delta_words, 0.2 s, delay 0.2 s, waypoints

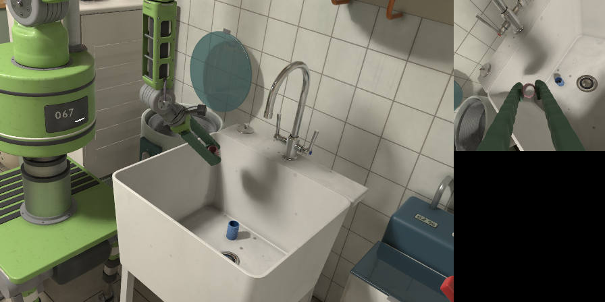R 51 725 1268, 55 72 41, 12 42 -90, 30. Camera 1103, 7 49 87, 99 -13 0

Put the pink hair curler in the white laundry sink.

R right 10 down 70 near 70 tipnear 7 cw 6 tipleft 5 close 30
